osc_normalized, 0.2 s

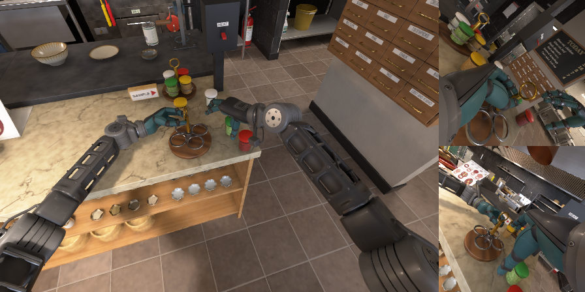R 681 142 158, 19 40 -90, 39 81 44, 96, tips 15 -11 123, 24 104 125, 6 105 125, -10 40 66. L 699 284 120, 11 -99 -3, -99 -11 3, 9, tips 15 -33 125, 24 -57 125, 6 -58 125, -11 -43 55. Head 16 52. Camera 233 21 627, 60 17 -78, 27 -96 0

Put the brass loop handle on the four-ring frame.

[0.000, 0.000, 0.000, 0.000, 0.000, 0.000, -0.61, 0.000, 0.049, 0.002, 0.000, -0.050, 0.000, 0.000, -0.044, 0.000, 0.000, 0.000, 0.000, 0.000, 0.000, 0.000, 0.000, 0.000, 0.000, 0.84, -0.013, 0.081, 0.019, 0.012, -0.044, 0.013, 0.000, -0.019, 0.006, 0.000, 0.000, 0.000, 0.000, 0.000]
